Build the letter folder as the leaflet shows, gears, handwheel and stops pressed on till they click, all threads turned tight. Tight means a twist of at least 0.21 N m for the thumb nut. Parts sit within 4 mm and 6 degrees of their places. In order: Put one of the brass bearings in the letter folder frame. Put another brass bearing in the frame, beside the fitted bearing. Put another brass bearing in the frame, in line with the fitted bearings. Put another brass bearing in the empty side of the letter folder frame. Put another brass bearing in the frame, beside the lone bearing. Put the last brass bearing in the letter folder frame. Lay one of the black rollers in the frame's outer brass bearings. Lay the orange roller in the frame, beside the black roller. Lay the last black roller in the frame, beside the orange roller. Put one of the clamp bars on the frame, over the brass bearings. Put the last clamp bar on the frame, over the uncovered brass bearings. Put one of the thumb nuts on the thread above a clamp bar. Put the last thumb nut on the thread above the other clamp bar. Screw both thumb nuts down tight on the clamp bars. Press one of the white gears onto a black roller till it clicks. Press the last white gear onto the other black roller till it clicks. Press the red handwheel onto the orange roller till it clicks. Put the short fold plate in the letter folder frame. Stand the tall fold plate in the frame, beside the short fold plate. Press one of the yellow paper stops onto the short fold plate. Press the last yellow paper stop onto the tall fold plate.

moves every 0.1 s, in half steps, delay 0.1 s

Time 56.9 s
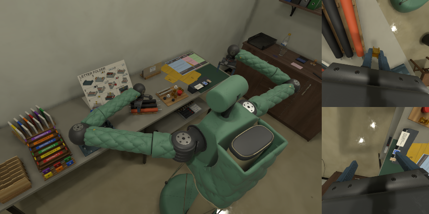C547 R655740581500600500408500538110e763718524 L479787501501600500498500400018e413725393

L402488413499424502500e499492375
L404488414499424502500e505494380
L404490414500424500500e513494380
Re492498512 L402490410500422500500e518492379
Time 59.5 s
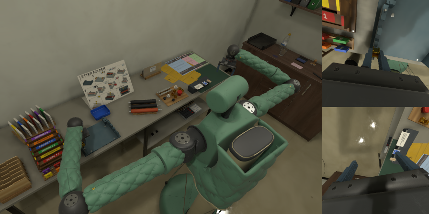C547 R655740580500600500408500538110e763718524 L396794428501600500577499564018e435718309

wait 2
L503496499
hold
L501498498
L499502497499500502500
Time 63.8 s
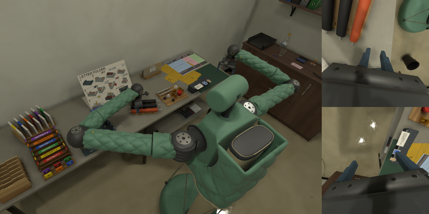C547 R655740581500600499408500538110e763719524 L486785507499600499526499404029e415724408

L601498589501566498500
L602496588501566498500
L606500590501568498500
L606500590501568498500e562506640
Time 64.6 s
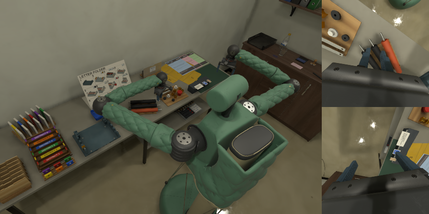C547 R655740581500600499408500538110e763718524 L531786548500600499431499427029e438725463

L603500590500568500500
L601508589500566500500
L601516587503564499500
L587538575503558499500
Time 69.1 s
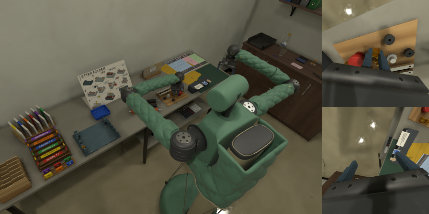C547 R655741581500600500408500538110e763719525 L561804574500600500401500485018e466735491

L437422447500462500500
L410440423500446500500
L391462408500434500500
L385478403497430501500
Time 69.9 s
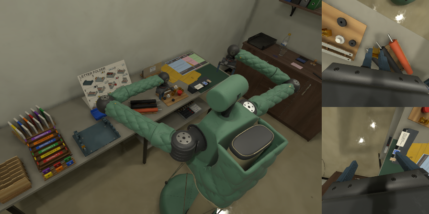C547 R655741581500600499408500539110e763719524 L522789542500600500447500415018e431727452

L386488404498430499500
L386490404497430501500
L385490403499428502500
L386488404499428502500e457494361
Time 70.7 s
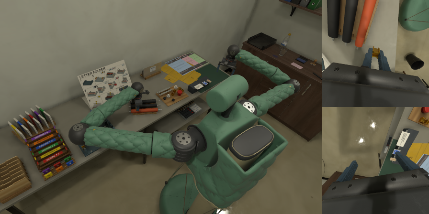C547 R655740581500600500408500538110e763718524 L475785503500600501543500410018e413725393

L386490404497430501500e498492362
L389488407497432501500e507494374
L388488406500430500500e514490371
L389490407500430500500e520490380
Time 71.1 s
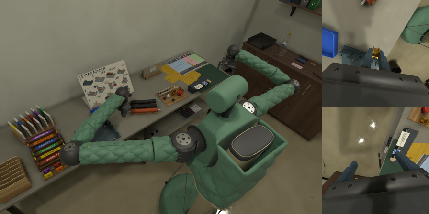C547 R655741581500600500408500538110e763719524 L448783482500600500585500448018e414722363

L386490404500428500500e525492383
L387488407499430502500
L387490407499432502500
L387490407499432502500
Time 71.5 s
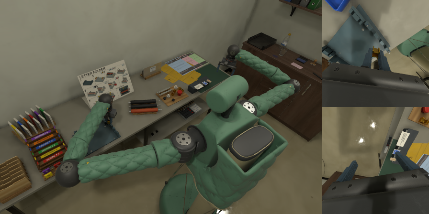C547 R655740580500600500408500538110e763719524 L428782465500600500599500489018e420721339

L386488404500430500500
L389490407500430500500
L388500406499430502500
L393514412499434502500
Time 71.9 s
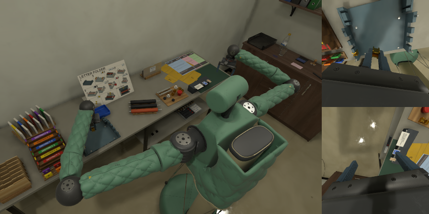C547 R655740580500600500408500538110e763719524 L404781446501600500592499539018e428720322

L415540429499446502500
L442560450499462502500
L471558475499482502500
L491542489
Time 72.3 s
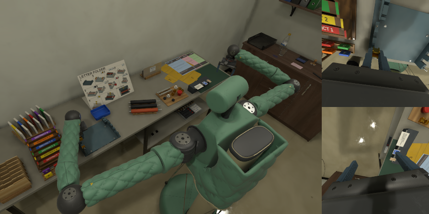C547 R655740580500600500408500538110e763719525 L391791434500600499577500564018e431720316

L501516498502498501500
L503502499
hold
hold
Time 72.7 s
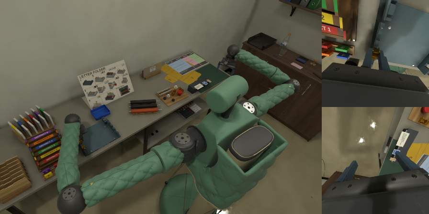C547 R655740580500600500408500538110e763719525 L391794434500600500576500564018e431720316

hold
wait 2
L502496501
hold
hold
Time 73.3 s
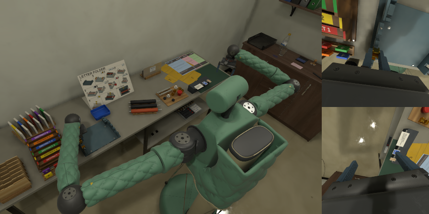C547 R655740580500600500408500538110e763719524 L391794435500600500577500564018e431720316

L503496499
hold
L503500499
L501506498500502500500
L501514498
L501520498
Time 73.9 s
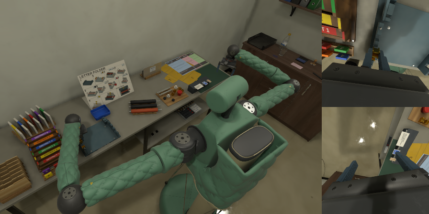C547 R655740580500600500408500538110e763719524 L391796435500600500577500564018e431720316

L501524498
L503526499
L503524499
L503518499
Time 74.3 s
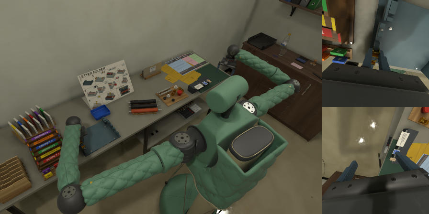C547 R655740580500600500408500538110e763719525 L391802435500600500577500564018e430721317

L503510499
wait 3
L501498498500500500511
hold
hold
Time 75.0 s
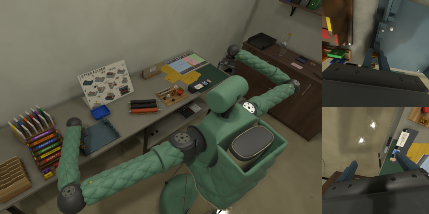C547 R655740580500600500408500538110e763719524 L391803435500600500577500564018e430721318

hold
hold
hold
L503496499
hold
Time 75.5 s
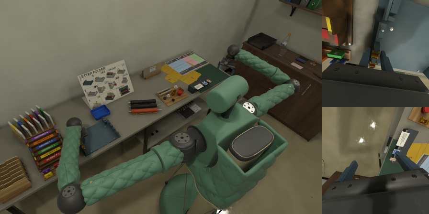C547 R655740580500600500408500538110e763719525 L391803435500600500577500564029e430721318

L501490498
L501478498
L504456501502502501500
L512430508502506501500
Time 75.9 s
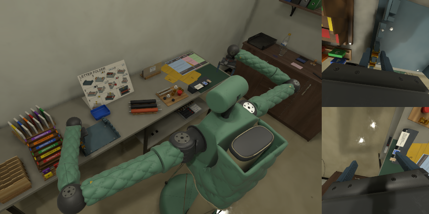C547 R655740580500600500408500538110e763719524 L391799435500600500577500563029e430720317

L532418527500516500500
L562422555500532500500
L589444579500544500500
Re495500507 L600472588498550499500e464502570
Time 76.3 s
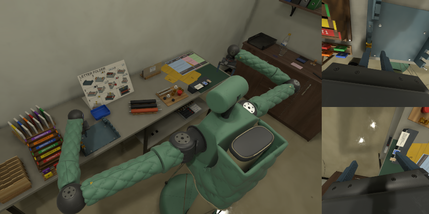C547 R655740580500600500408500539110e763719525 L402785445499600501588500547029e428720321

L606490593498554499500e459504584
L604496592500554500500e461504592
L607500591500556500500
L606498593500554500500
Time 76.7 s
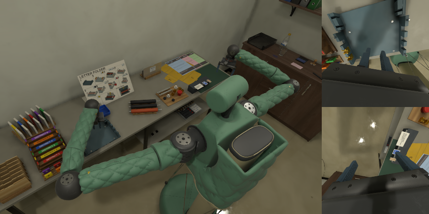C547 R655740581500600500408500538110e763720525 L420784462500600500599501515029e421721338

L608500594501556498500
L603502590501554498500e470508620
Re495490507 L607500591500554500500e470506628
L606498593500554500500e478506633
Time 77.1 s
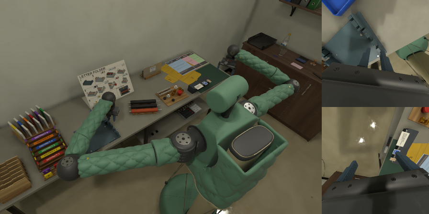C547 R655740581500600500408500538110e763720525 L442785481499600500597500475029e414723361

L606498590501554498500e486508633
L604502589501554498500e492510635
L603500590500554500500e499508643
L603500590500554500500e509508649
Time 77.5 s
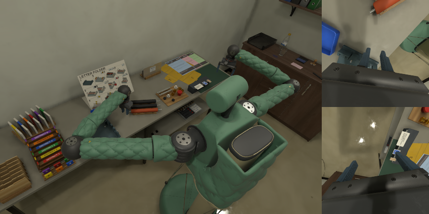C547 R655740581500600500408500538110e763719524 L464785500500600500580500440029e413724389

L601500589501552498500e516512642
L603500590501554498500e523512642
L604498592501556498500e531506645
L601500589502554501500e539506641
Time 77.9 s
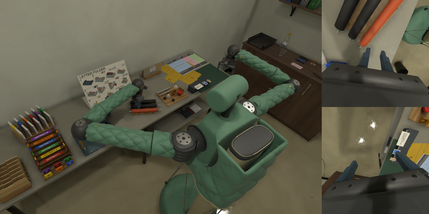C547 R655740581500600499408500538110e763718524 L486785520500600499551500414029e417725418

L604500592502554501500e548508642
L604498592501554498500e558504642
L603498590501554498500
L601498589501554498500
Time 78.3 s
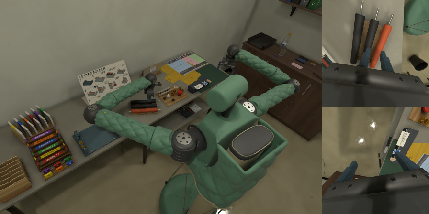C547 R655741581500600500408500538110e763719524 L507786539500600499515499401029e428725446

L604498589501554498500
L602500588500552500500
L604500592502554501500
L604498592503554499500
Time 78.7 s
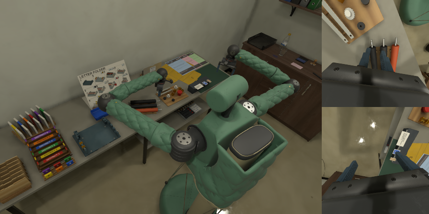C547 R655740581500600500408500538110e763719524 L529786558499600499476499403029e444726471

L601506589501554498500
L597520584501552498500
L584540572503544499500
L561560552503532499500
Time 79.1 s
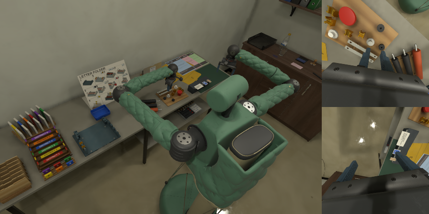C547 R655741581500600500408500538110e763719525 L550789577500600499441499419029e463729489

L531562529502518501500
L511548512
L503526502501502498500
hold
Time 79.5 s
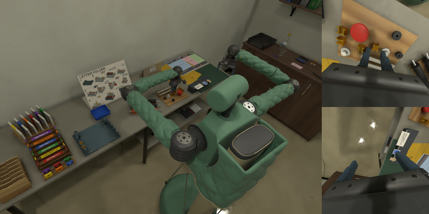C547 R655740581500600500408500538110e763719525 L557801583499600499432499426029e469734493

L499500497
hold
hold
hold
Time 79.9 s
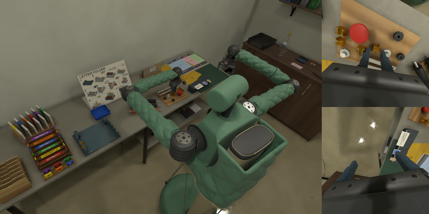C547 R655740581500600500408500539110e763719525 L557802583500600500432500427029e469734493

L498498496
L496498495
L496496495
hold
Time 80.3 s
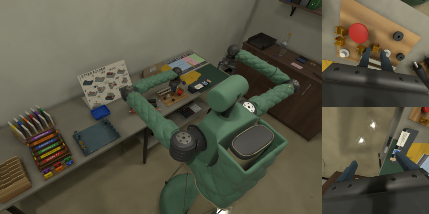C547 R655740581500600500408500538110e763719525 L557802583500600500432500426029e468734492

hold
hold
L501504496
L499514494502500501500
L499526494
